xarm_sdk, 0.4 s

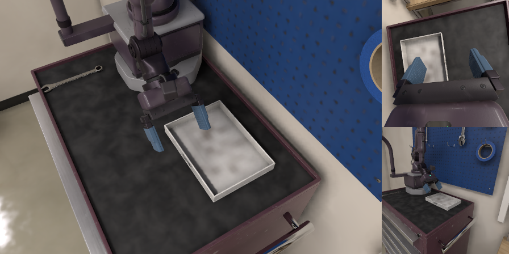R 331 -111 1082, 70 0 -71, 0 -100 0, 94. Camera 690 -290 1614, -54 30 -79, 50 86 -1
arm.set_servo_cartesian([331.4, -110.8, 1082.2, 179.6, -44.5, 0.2])
arm.set_gripper_position(850)

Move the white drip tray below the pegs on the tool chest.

arm.set_servo_cartesian([323.8, -118.4, 1103.0, 179.7, -44.6, 0.2])
